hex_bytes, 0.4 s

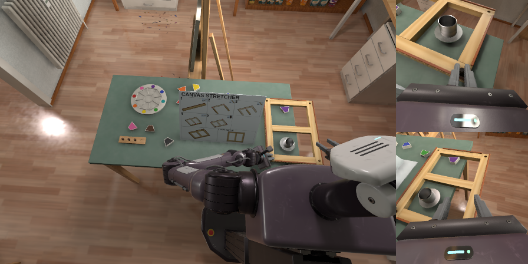R 638 972 363, -22 61 76, 96 0 28, 52. L 390 1056 315, 75 63 22, 28 0 -96, 10. Base. Camera 1089, 0 92 40, 100 0 0

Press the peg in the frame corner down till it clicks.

80080080080080080085E81A8047F3800800800C5A800800800
